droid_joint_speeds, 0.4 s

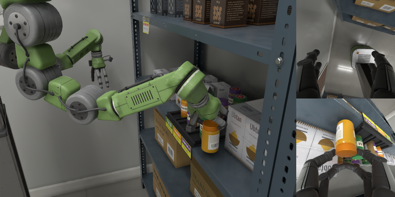R joints 49 -8 64 59 81 -118 -110, 524 -457 116, 64 26 -72, -37 93 0, 44, tips 18 -28 146, 18 32 147, -18 5 139, -18 -4 139. L joints 24 -31 82 61 58 -146 124, 415 346 38, 0 0 -100, 0 -100 0, 126, tips 18 74 147, 18 -74 147, -18 -74 147, -18 74 147. Torso joints 750. Base. Camera 8 -985 496, 44 81 -39, 87 -49 -4

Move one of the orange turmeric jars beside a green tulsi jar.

[-0.01, 0.01, -0.08, 0.00, -0.06, 0.09, -0.09, 0.76, 0.000, -0.084, 0.043, 0.001, 0.116, 0.074, 0.000, 0.050, 0.036, 0.000, -0.049, 0.037, 0.00, 0.00, 0.00, 0.00, 0.00, 0.00, 0.00, 0.00, 0.000, 0.000, 0.000, 0.000, 0.000, 0.000, 0.000, 0.000, 0.000, 0.000, 0.000, 0.000, 0.000, 0.000, 0.000, 0.000]
